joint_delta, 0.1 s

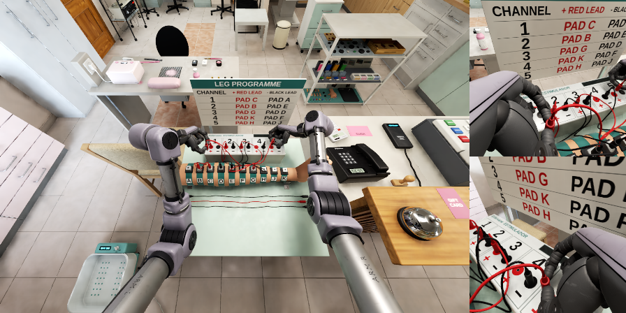R joints 51 7 51 50 -85 -14, 663 -181 952, -32 53 -79, 89 44 -7, 1, tips 15 35 109, 22 55 110, 5 46 62, -12 44 55, -28 40 50. L joints 32 -8 110 22 -108 28, 559 108 1072, -15 -58 -80, -99 5 16, 1, tips 15 -35 108, 22 -56 110, 5 -46 62, -12 -43 56, -28 -40 51. Torso joints 802. Base. Head 0 60. Camera 227 0 1579, 50 0 -87, 0 -100 0

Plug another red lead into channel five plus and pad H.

R497500506500498502499t503510496i499490493m500500500r500500500l500500500 L499497502497499499499t503491496i499510494m500500500r500500500l500500500 B500500500 E501500
